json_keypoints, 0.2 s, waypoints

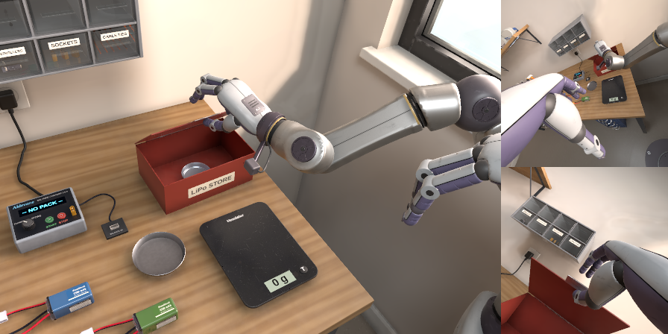R 770 -153 217, 78 -22 -58, 56 -16 81, 37, tips 17 24 137, 25 78 138, 5 78 138, -11 31 88. L 302 108 408, 0 0 -100, -99 14 0, 106, tips 17 12 136, 28 -115 137, 5 -116 138, -18 -116 134. Camera 433 466 723, 25 -69 -68, -91 -41 9
{"right": {"points": [676.2, -127.0, 286.7, 754.4, -148.8, 193.9, 786.1, -158.0, 240.1], "thumb": [17.0, 24.3, 136.6], "index": [24.8, 77.5, 137.9], "middle": [5.5, 77.6, 137.9], "ring": [-10.9, 30.7, 88.3]}, "left": {"points": [302.1, 107.4, 528.1, 240.2, 116.6, 408.0, 364.5, 98.5, 408.2], "thumb": [16.5, 12.1, 135.8], "index": [28.4, -114.9, 137.3], "middle": [5.5, -115.6, 137.8], "ring": [-17.6, -116.0, 133.8]}}

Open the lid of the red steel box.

{"right": {"points": [738.2, -164.4, 327.5, 816.3, -187.1, 235.2, 846.7, -195.9, 278.8], "thumb": [16.0, 27.3, 136.6], "index": [25.1, 76.6, 137.9], "middle": [5.5, 77.1, 137.5], "ring": [-10.9, 30.7, 87.1]}, "left": {"points": [302.0, 107.4, 528.1, 240.0, 116.6, 408.0, 364.3, 98.5, 408.1]}}
